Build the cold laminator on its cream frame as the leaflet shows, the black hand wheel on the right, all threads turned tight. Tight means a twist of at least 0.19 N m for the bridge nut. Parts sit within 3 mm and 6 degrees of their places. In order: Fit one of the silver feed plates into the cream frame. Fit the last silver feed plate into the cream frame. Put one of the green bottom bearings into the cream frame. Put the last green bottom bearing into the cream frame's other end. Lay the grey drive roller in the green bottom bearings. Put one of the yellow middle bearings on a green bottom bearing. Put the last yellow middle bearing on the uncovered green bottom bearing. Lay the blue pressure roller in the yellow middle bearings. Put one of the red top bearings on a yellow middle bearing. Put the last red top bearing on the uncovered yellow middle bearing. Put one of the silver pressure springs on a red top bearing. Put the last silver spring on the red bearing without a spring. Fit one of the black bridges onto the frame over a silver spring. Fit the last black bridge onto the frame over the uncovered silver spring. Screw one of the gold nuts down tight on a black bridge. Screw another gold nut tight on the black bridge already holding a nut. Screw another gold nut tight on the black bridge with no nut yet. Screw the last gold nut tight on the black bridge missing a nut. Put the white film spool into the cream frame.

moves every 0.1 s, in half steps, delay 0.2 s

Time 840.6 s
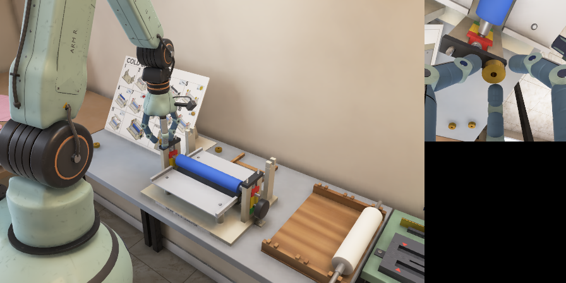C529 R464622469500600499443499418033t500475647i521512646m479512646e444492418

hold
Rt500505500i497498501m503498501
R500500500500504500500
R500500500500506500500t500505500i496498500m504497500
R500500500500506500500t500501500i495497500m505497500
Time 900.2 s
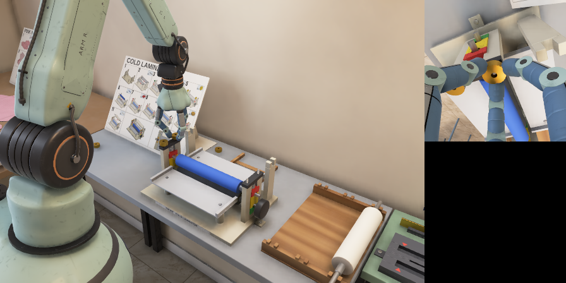C529 R473623479500600499597500477017t500482646i514508646m487509646e449496425

R496498498500616500500
R496500500500616500500
R496500500500618500500
R498498500500610500500
R498498502500570500500i483489490m514484489
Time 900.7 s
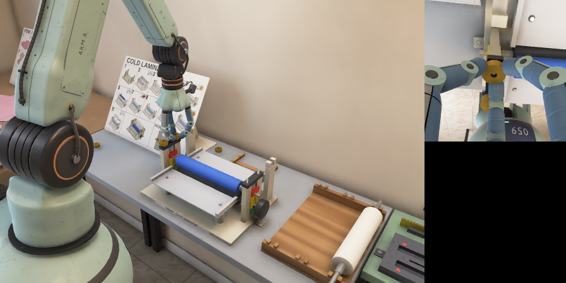C529 R473623479500600499523499403017t500482646i514508646m487509646e449496425

hold
hold
hold
R498500502500494500500t500508497i491494496m507492496
R498500502500482500500t500499500i500499500m501500500
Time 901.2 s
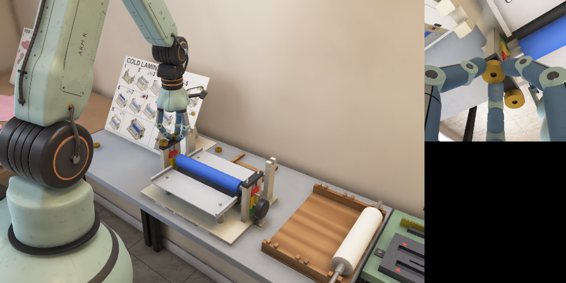C529 R473623479500600499481499402017t500481646i514508646m487508646e448496425

R498498502500444500500t500498500i502501500m498501500
R498500502500406500500t500496500i503502500m497502500
R500500502500388500500t500495499i505502499m494503499
R500500500500386502500t500496500i506501499m494503500
R500500500500388502500t500499500i504502500m496502500
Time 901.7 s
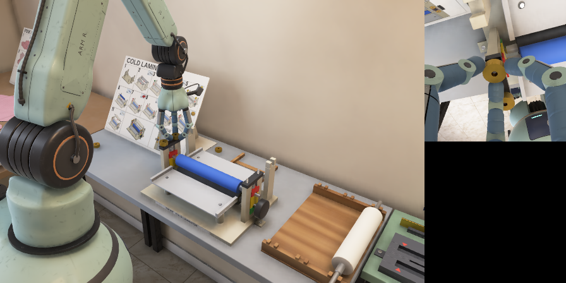C529 R472622479500600499531499405025t500478647i517511647m484510646e448496425

R500500500500386500500i502501500
R500500500500388500500
R500500500500388500500
R500500500500388500500
R500500500500388500500
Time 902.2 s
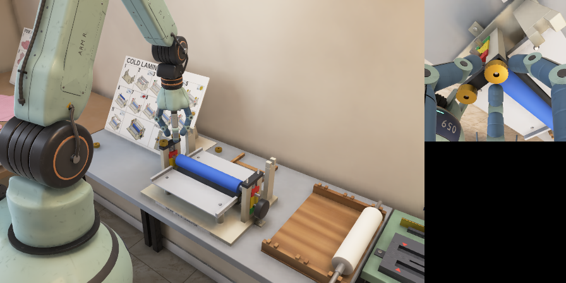C529 R472622479500600499598500481032t500476646i521512646m480513646e448496425

R500500500500390502500
R500500500500388502500
R500500500500388500500
R500500500500386500500
R500500500500388500500
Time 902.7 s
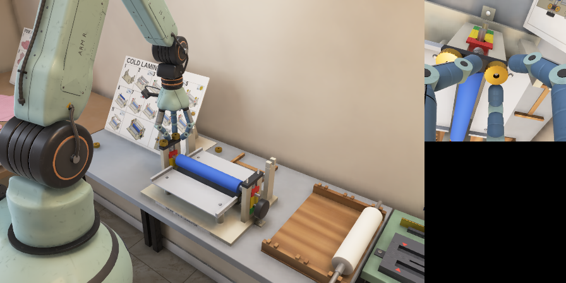C529 R472622479499600499564501577032t500476646i521512646m480513646e448496425

R500500500500388500500
R500500500500388500500
R500500500500388500500
R500500500500388500500
R500500500500388500500
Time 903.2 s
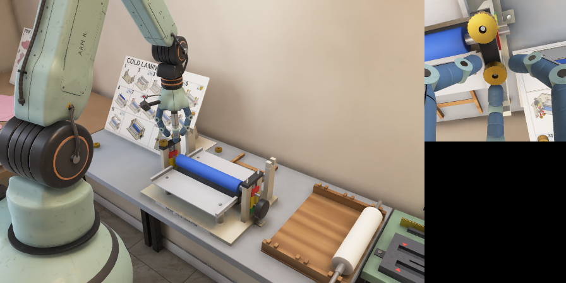C529 R472622479500600499454501589032t500476646i521512646m480513646e448496425

R500500500500386500500
R500500500500390500500
R500500500500388500500
R500500500500388500500
R500500500500388500500i501500501
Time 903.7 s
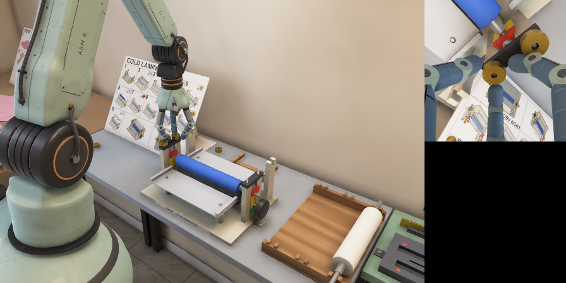C529 R472622479500600499400500504032t500476646i521512646m480513646e448496425

R500500500500396500500
R500500500500434500500
R500500500500478500500
Ri499500500
R500500500500500500500
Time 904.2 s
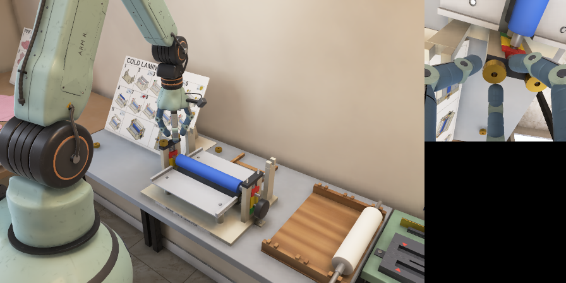C529 R472622479500600499422499437033t500476646i522512647m480513646e448496425

Rt500504500i495497500m503497500
R500500500500504500500
R500500500500506500500t500504500i495497500m503498500
R500500500500506500500t500504500i495497499m504498500
R500500500500506500500t500504500i495497499
R500500500500508500500t500499500i499500500m504498500
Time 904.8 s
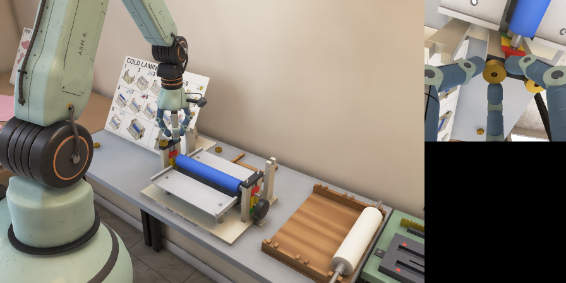C529 R472622479500600499420499440022t500480647i516509647m483510646e448496425

R500500500500508500500t500503499i496498499m503498499
R500500500500506500500t500509496i489494494m510494495
R500502500500514500500t500512495i485492492m512492493
R500502500500554500500i486492492m512492493
R500500500500596500500
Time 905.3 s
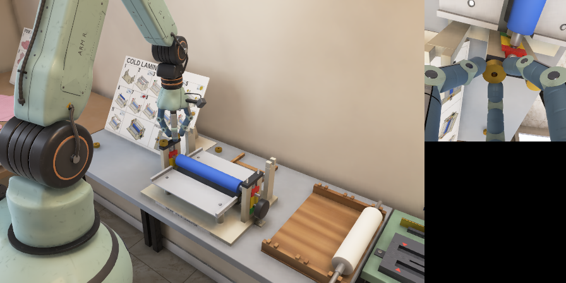C529 R472622479500600499416499445019t500482646i515508647m485509646e448496425

R500500500500614500500t500511495m512492493
R500500498500618500500t500513494i485491491m514491492
R500500498498618500500t500514493i483489489m516490490
R500500498498618500500t500515493m517489490
R500500498500618500500
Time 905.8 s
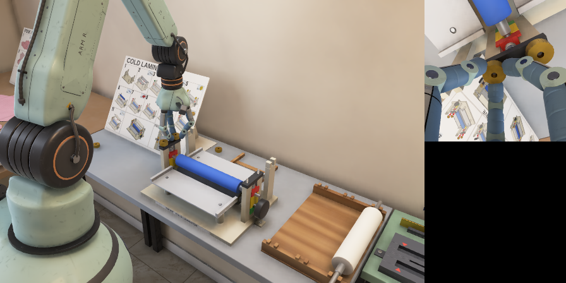C529 R472623479500600499406500534018t500482646i514509646m485509646e449496425

R500500498500618500500
R500498498500620500500
R500498498498620500500
R500500498498618500500
R500500496500618498500
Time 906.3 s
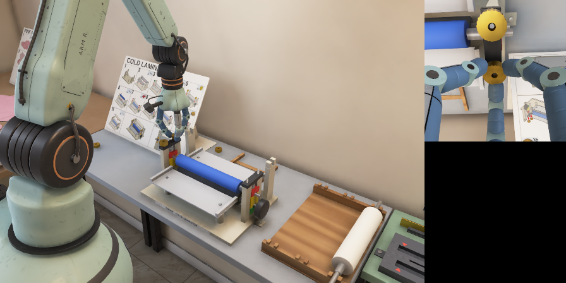C529 R472623479500600499490501600018t500483646i514509646m486509646e449497425

R498498496500620498500t500514493i483488489m516487489
R498498498500618500500
R498500498500620500500
R498500498500616500500
R498498498500596500500
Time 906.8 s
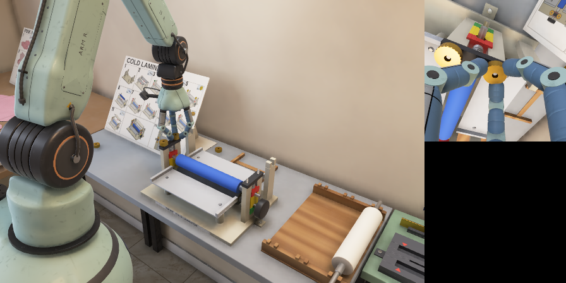C529 R473623479500600499585501552018t500483646i514509646m486510646e449497425

R498498498500574500500
R498500498500564500500
R498500500500564500500
R498498500500564500500i480491489m513485490
R498498500500560500500
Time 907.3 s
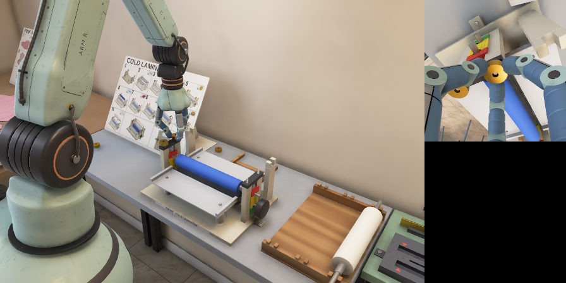C529 R472623479499600499595500470018t500483646i517506646m488511645e449497425

R500500502500546500500i477494488m511486491
R500500502500530498500
R500498500500522498500i475496488m511485491
R500498498500520500500
R500500498500522500500i476498489m511483491
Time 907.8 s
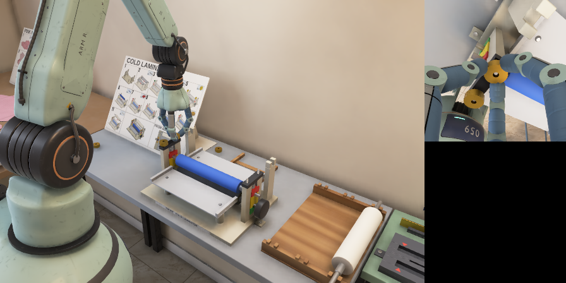C529 R472623479500600499577499437017t500483646i517504646m487510645e448496425

R500500498500522500500
R498498498500520500500t501513493i476501489
R500500500500494500500t501513493m511481490
hold
Rt501513494i475502489m511480490
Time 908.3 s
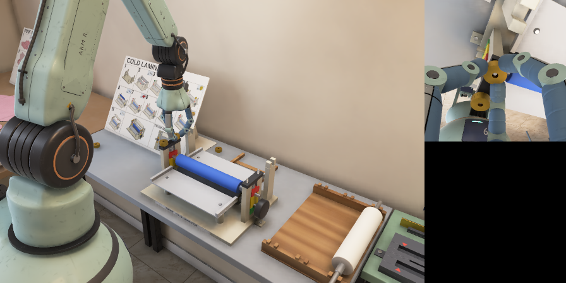C529 R473623479500600499567499426017t500483646i516503646m487511645e449497425

hold
hold
R498502498500506500500t501513494i475503489m511480490
R498504498500514500500
R500504498500520500500
R500504498500524500500
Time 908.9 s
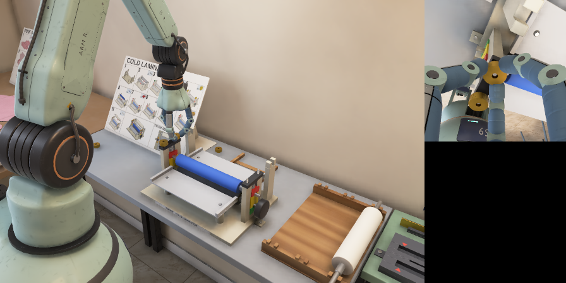C529 R473623479500600499570499428017t500483646i516504646m486510645e449497425

R498504498500526500500t501513494m511479490
R498504498500526500500
R498504498500522500500
R498504498500514500500
R500500500500500500500
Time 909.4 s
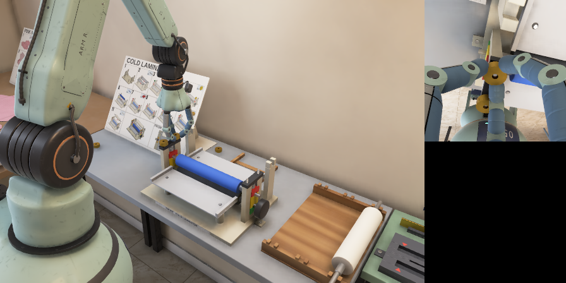C529 R473623479500600499554499416017t500484646i516504646m486510646e449497425

Rt501512494m511479489
Rt501512494
Rt501513494
Rt501513494
Rt501511494i478500490m514483489
Rt501505498i490501497m506493497
Rt500499500i500501500m499500500
R500498500t500497500i502502500m497501500
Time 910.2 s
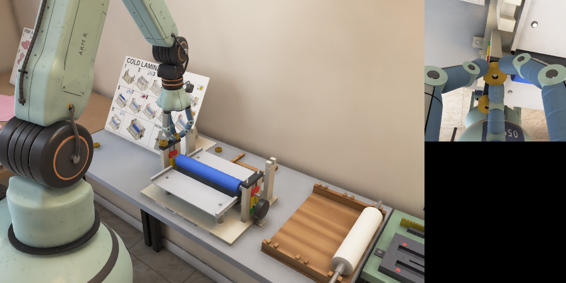C529 R473623480500600499553499415018t500483646i516503646m485511646e449497426

Rt500496500i503503500m495501500
R500500500t500491500i508508500m491503500
Ri507509500m493502500
Ri505507500
Ri501503500
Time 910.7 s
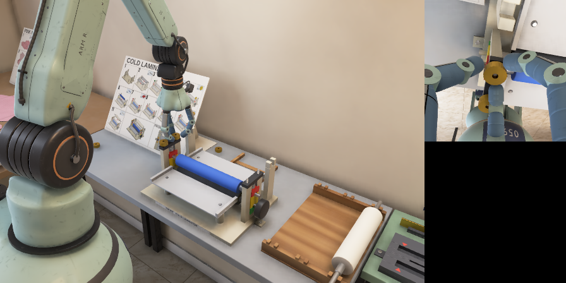C529 R473623480500600499552499415035t500474646i523510646m478514646e449497425

R500498500i500501501
R500494500
R500492500t500500501
R500492500
R500494500
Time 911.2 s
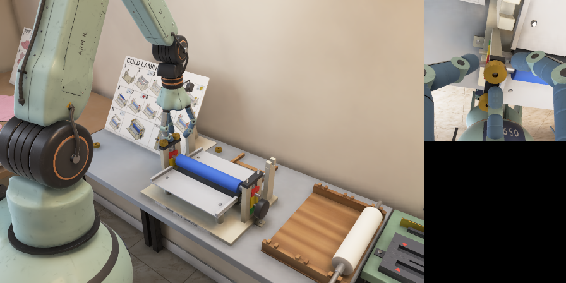C529 R473622480500600499552499415039t500473646i524513647m476514646e448496425

hold
hold
R498490502500498500500
R492478504500494500500
R479470511500484500500
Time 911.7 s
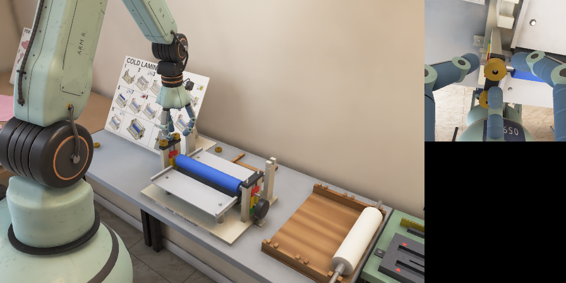C529 R473620480500600499553499415039t500473647i524513647m476514646e448496424

R461470520500474500500
R440478534500460500500
R423488547500446500500
R411500554500438500500
R403508558500432502500
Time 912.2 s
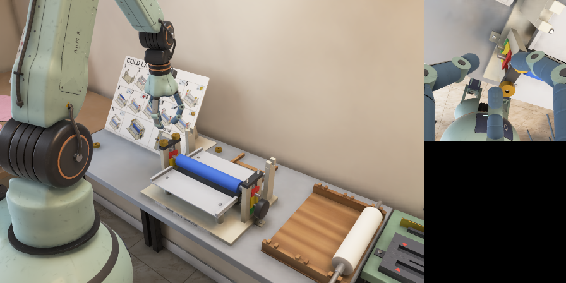C529 R460614487501600499576499435039t500473647i524513647m476514646e443494423

R399516556500430502500
R399524556500430502500
R399530558500430502500
R401534558500430502500
R405538556500432502500
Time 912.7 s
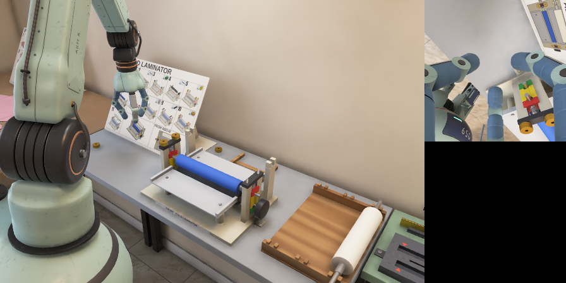C529 R433619503501600499600499496039t500473647i524513647m476514646e435500436

R405542556500434502500
R407548554502434502500
R409554554502436502500
R419558547502444502500
R430562540502452502500
